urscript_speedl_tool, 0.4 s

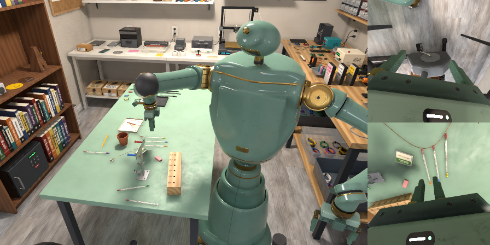R -175 735 1131, 1 100 -1, 8 1 100, 22. L 526 829 561, 0 100 0, 90 0 -44, 110. Base. Camera 854, 0 53 85, 100 1 0

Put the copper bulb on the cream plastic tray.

halt
